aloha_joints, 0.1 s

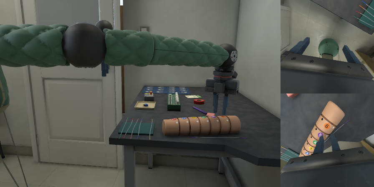R joints 91 12 -97 39 -84 86 -25, 1081 -128 875, 0 0 -100, 78 -63 0, 23. L joints 92 52 -81 125 96 -98 74, 616 179 989, 0 0 -100, 0 -100 0, 110. Torso joints 567. Camera 729 -882 1112, 6 98 -21, 100 -6 0
[1.604, 0.899, -1.419, 2.189, 1.682, -1.703, 1.298, 1.00, 1.590, 0.210, -1.696, 0.678, -1.470, 1.500, -0.429, 0.21, 0.567]

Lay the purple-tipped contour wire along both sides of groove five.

[1.604, 0.900, -1.419, 2.189, 1.682, -1.703, 1.298, 1.00, 1.592, 0.199, -1.699, 0.671, -1.466, 1.504, -0.095, 0.52, 0.567]
